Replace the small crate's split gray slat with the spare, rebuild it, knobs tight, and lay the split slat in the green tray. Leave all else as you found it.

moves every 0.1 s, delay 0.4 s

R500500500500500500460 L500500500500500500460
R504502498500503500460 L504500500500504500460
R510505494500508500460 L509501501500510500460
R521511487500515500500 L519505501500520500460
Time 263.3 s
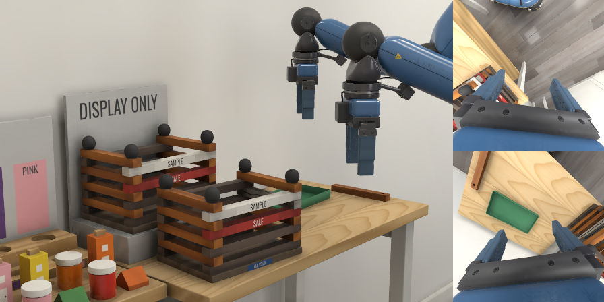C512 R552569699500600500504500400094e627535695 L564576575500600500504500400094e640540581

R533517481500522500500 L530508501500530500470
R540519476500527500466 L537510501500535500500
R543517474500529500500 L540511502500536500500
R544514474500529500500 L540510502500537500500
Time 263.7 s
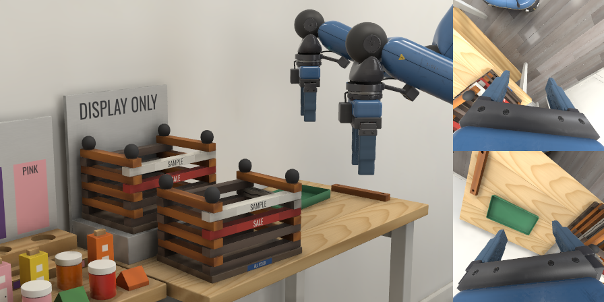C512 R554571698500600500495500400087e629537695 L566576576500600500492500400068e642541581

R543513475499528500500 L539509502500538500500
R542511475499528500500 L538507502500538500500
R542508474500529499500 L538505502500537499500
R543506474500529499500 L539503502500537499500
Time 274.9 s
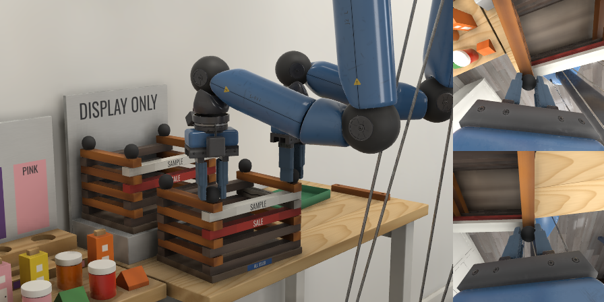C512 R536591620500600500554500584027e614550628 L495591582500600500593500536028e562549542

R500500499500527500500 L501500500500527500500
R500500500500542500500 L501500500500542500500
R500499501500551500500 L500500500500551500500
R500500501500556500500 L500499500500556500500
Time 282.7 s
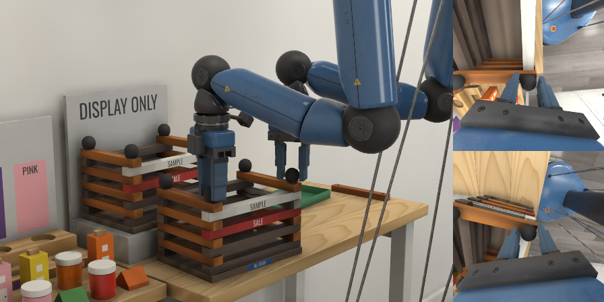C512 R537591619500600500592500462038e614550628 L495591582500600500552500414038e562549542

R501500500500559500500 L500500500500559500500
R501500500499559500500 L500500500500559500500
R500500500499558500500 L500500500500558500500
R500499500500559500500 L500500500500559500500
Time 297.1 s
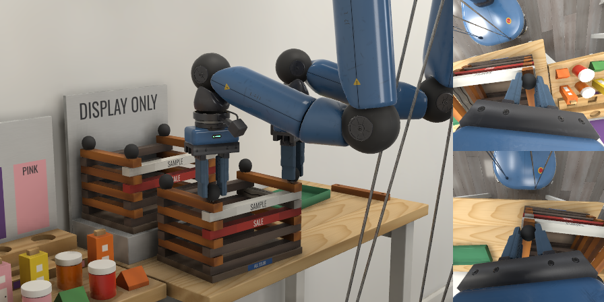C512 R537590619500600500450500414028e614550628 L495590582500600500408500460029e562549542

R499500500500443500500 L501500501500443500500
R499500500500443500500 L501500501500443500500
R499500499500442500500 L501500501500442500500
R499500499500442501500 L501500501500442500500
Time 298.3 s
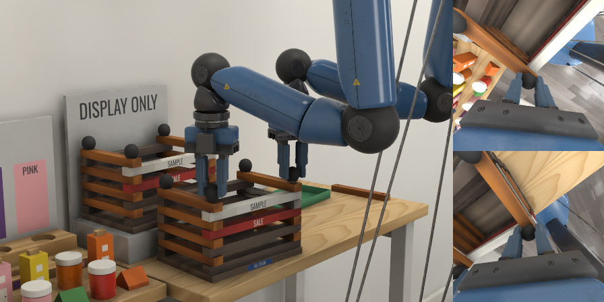C512 R537590619500600500590500545028e614550628 L495590581500600499598500483028e562549542

R500491500500480500500 L500491501500480500500
R500489500500493500500 L500489500500494500500
R500491500 L500490500
R500493500 L500493500500500500500
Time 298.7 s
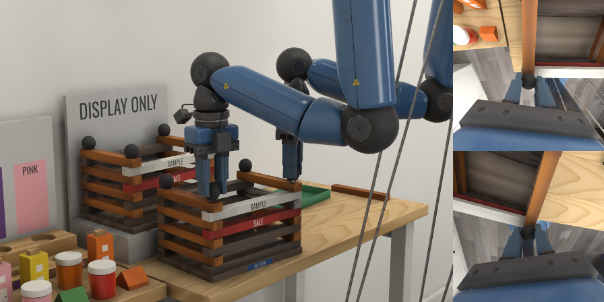C512 R537589619500600500529500596028e614550628 L495589582500600500580500560028e561549542

hold
L500499500
hold
hold
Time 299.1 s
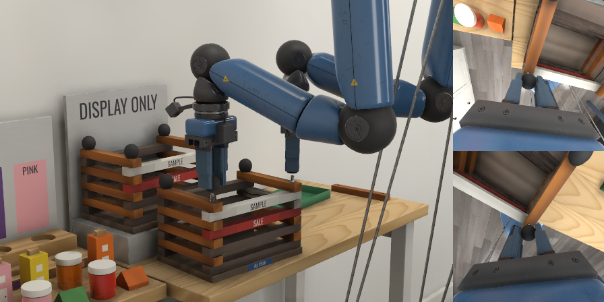C512 R537585619500600500511500599028e613550628 L495585582500600500568500573028e560549543

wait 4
R503500505500510500500
R508500511500521500500 L501500500500501500500
R514500519500535500500 L505500505500509500500
R518500526500548500500 L511500513500520500500
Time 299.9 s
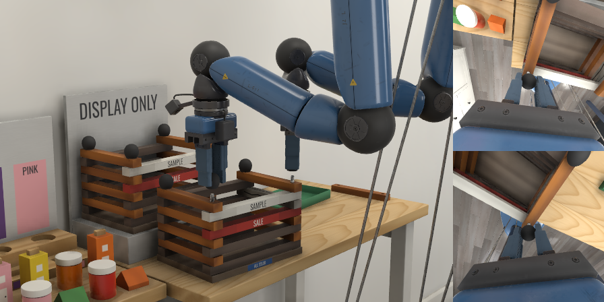C512 R537585619500600500511500599028e613550627 L495584582500600500568500573028e560549543

R521499531500554500500 L520500524500534500500
R522499533500555499500 L527500533500547500500
R523500532501556499500 L531500538501553500500
R523500532501556499500 L532500540501554499500
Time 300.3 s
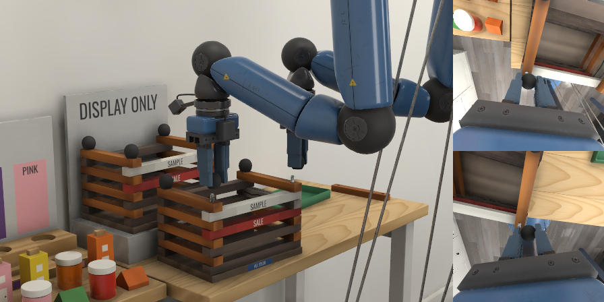C512 R540585624500600500541501591028e616550628 L495584582500600500572500569028e560549542

R522500532501555500500 L533499540500554499500
R522501533500555500500 L533499540500554499500
R522504533500556500500 L533500541501555499500
R522509532501556499500 L533500541501555499500
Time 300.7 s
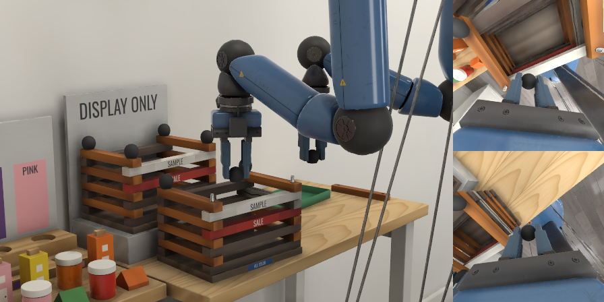C512 R551584640500600500598500520028e625550628 L508584598500600499600500501028e558549540

R522522532501555499500 L533500541500554499500
R522535532500555500500 L533501541500554499500
R522545531500555500500 L531507538501554499500
R521550530501555500500 L528516535501554499500
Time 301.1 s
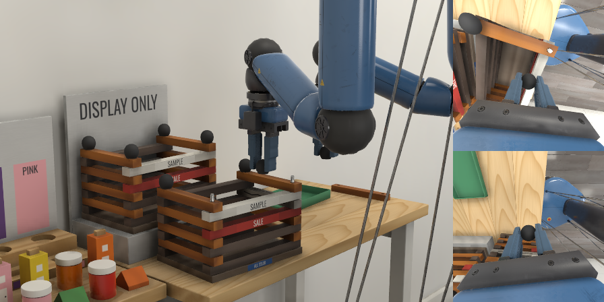C512 R559585652499600500585500448028e631550625 L521584613500600499575500434028e552550544

R518551526501555500500 L523531529501551500500
R514550521501552500500 L518543523501546500500
R510545515501542500500 L512549515500534499500
R507538510500530500500 L507551509500521499500
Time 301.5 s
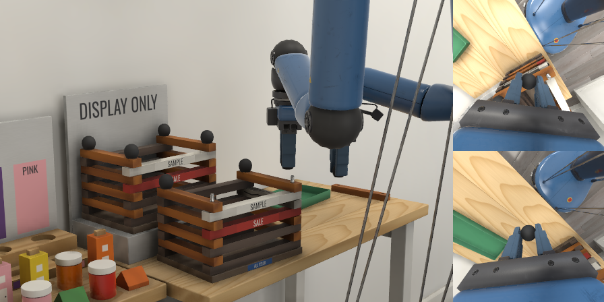C512 R570602668500600500507500400028e634549621 L537587633500600499492499400028e549550556

R503528505500517500500 L502550504501510500500
R501520502 L500547501
R500512500501501500500 L499540500
R500505500 L499532500
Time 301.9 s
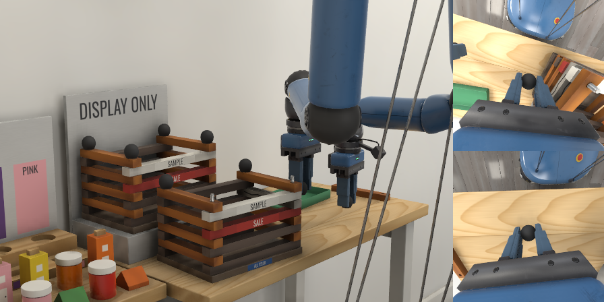C512 R576623677500600500440500420028e631549620 L544606641500600499437499422028e549549562

L500523500
R500501500500500500517 L500514499
L500507500
L500503500500500500518
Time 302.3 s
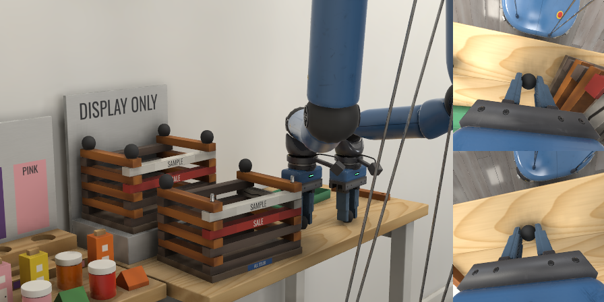C512 R577631678500600500432501426028e629550622 L544623642500600500433499426028e549549564

L500502500
hold
hold
hold
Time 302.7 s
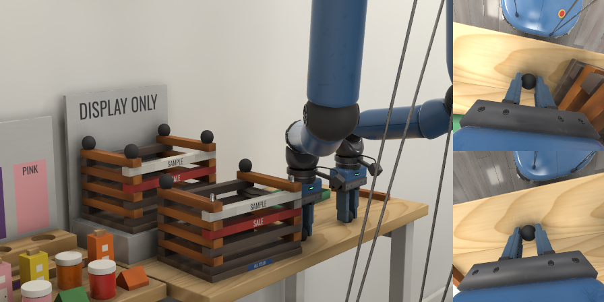C512 R577631678500600501432501427031e629550622 L544631642500600500433500426028e549549566

hold
L500499500
hold
hold
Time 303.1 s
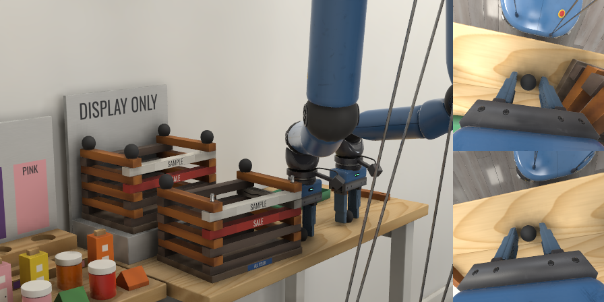C512 R577631678500600501432501427045e629550622 L544631642500600500433500426046e549549566

L500492500
L500483500
L500470500
R500498499 L500458500
R500492499 L500451499
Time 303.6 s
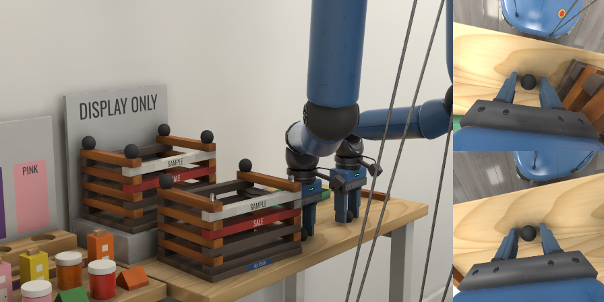C512 R577631678500600501432501426045e629550622 L544631642500600500433500426046e549549566

R499484499500501500500 L499449499500502500500
R493470497499507500500 L493448497500508500500
R485458493499516500500 L485449493499517500500
R473451487500528500500 L472452488499530500500
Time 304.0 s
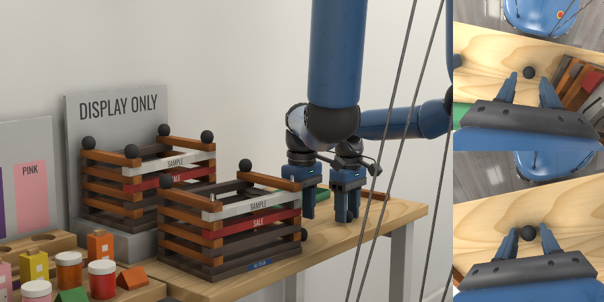C512 R577631678500600501432501426045e629550622 L544621642500600500433500426046e549549563

R462449481500538500500 L461458483499541500500
R456449479500542500500 L455474479499546500500
R455451479499543500500 L454490479499546500500
R455456479499542500500 L455497480500545500500
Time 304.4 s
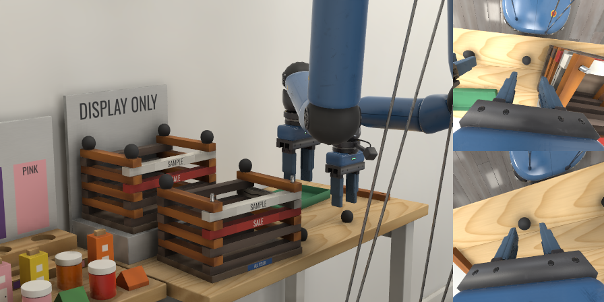C512 R573618676500600500424500435045e630550621 L541596641500600501424500435046e549549562

R455463479499541500500 L456500480500545501500
R456473479499541500500 L456501480500544501500
R457483479499541500500 L456500480499544501500
R458491479500541500500 L455499480499544501500
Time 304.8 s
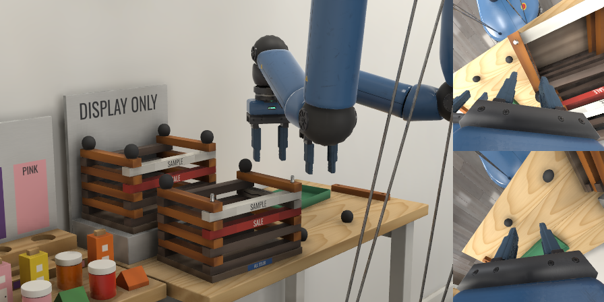C512 R558599669500600501402500482045e624550628 L525584634500600501401500486046e546549560

R457496479500541501500 L454499480500545500500
R460499481500541501500 L455499480500546500500
R466499484500542501500 L456498480500546501500
R472499487499539501500 L460497481500546501500
